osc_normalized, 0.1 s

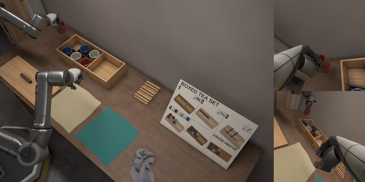R 600 -370 222, 0 0 -100, 82 58 0, 21, tips 16 32 134, 25 69 135, 7 69 135, -11 43 71. L 783 120 183, 15 14 -98, -72 -66 -20, 1, tips 17 -42 134, 26 -58 136, 6 -60 135, -11 -46 60. Base. Camera 342 -1182 1300, 36 43 -83, 75 -66 -2

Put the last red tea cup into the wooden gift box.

[0.000, 0.000, 0.000, 0.000, 0.000, 0.000, 0.60, 0.000, 0.000, 0.000, 0.000, 0.000, 0.000, 0.000, 0.000, 0.000, 0.000, 0.000, 0.000, 0.023, -0.079, 0.000, -0.007, -0.007, 0.024, 1.00, 0.000, 0.000, 0.000, 0.000, 0.000, 0.000, 0.000, 0.000, 0.000, 0.000, 0.000, 0.000, 0.000, 0.000, 0.000]
